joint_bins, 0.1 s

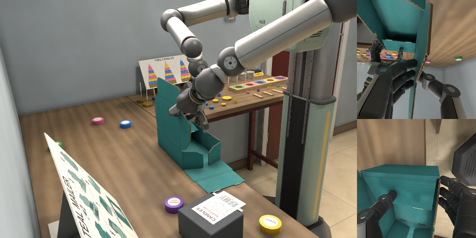R joints 79 23 -104 105 -72 -29 -11, 490 -67 76, 25 1 -97, -97 -2 -25, 78, tips 0 -47 145, 23 50 147, 0 49 147, -23 48 147. L joints 96 41 -124 85 -15 40 -26, 606 95 205, 0 -79 -61, 100 1 -1, 0, tips 0 8 142, 23 -7 146, 0 -8 146, -23 -10 146. Torso joints 832. Base. Camera 1042 947 566, -42 -83 -37, -88 47 -5

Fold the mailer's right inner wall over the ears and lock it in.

128 128 128 128 128 128 128 128 128 129 127 128 127 128 128 127 128 128 127 128 128 128 128 128 128 128 128 0 128 128 128 128 128 128 128 128 128 128 128 128 128 128 128 128
